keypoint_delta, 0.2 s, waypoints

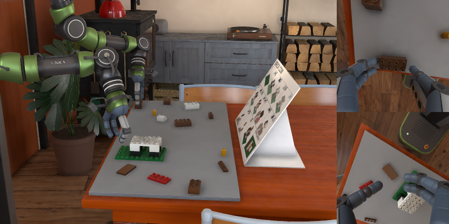R -152 496 1183, -1 100 0, -51 0 86, 39, tips 0 -28 128, 12 28 130, -12 28 130. L -133 561 1805, -1 100 1, -2 1 -100, 71, tips 0 45 145, 12 -43 146, -12 -43 147. Base. Camera 610, 0 33 95, 100 0 0

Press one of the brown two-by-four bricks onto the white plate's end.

R500501500497499505503499495t500503501i500497500m500497500 L501518500498500496500499505t500500500i500500500m500500500 B500500500
